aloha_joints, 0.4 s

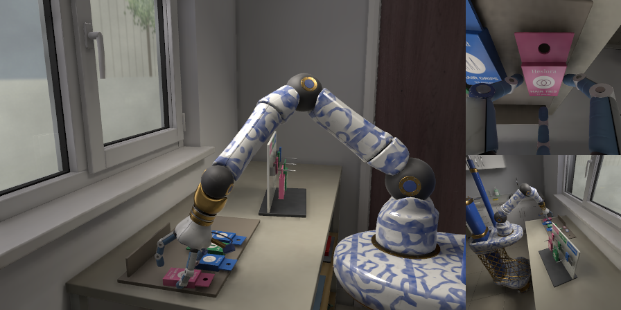R joints 5 46 45 102 -74 38 16, 584 233 888, 42 6 -91, 34 91 22, 73, tips 0 -45 147, 38 22 147, -39 23 146. Torso joints 528. Base. Camera 174 983 1351, 32 -92 -21, -95 -33 -2
[0.086, 0.806, 0.780, 1.776, -1.284, 0.668, 0.273, 0.52, 0.000, -0.045, 0.147, 0.038, 0.022, 0.147, -0.039, 0.023, 0.146, 0.528, 0.000, 0.000, 0.000]

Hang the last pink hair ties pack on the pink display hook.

[0.085, 0.807, 0.780, 1.776, -1.285, 0.668, 0.274, 0.36, 0.000, -0.034, 0.146, 0.029, 0.016, 0.146, -0.039, 0.023, 0.146, 0.528, 0.000, 0.000, 0.000]
